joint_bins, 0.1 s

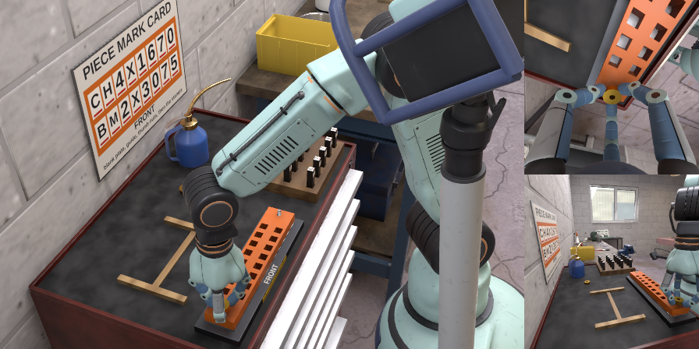R joints -38 6 117 -7 51 -134, 307 238 66, 0 -1 -100, -100 8 0, 22, tips 0 -18 147, 17 9 146, -16 9 145. Torso joints 266. Base. Camera -55 838 933, 32 -70 -64, -92 -40 -2

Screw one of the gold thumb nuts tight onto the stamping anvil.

128 128 128 128 128 173 12 128 128 128 128 128 128 128 128 128 128 128 128 128
